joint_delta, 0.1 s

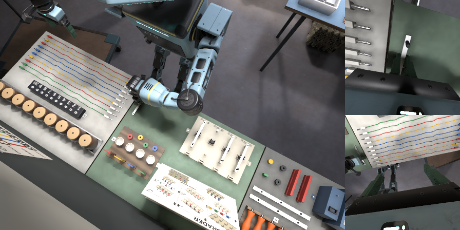R joints 144 67 -84 115 -62 115 -125, 362 -338 381, 0 0 -100, 0 -100 0, 110. L joints 107 16 -109 108 79 -73 -87, 380 22 12, -2 0 -100, 2 100 0, 12. Torso joints 443. Base. Camera 682 399 1107, -27 -15 -95, -48 88 0

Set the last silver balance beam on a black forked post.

L501501501502501499501488
